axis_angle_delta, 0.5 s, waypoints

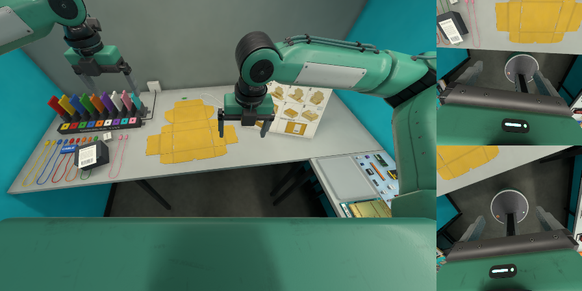R 418 -68 379, 0 0 -100, 0 -100 0, 110. L 532 310 435, 0 0 -100, 0 -100 0, 110. Base. Head 0 55. Camera 128 1 733, 57 0 -82, 0 -100 0

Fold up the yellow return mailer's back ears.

left position: 0.0 -0.2 0.0
base: 4.6 1.6 2.0
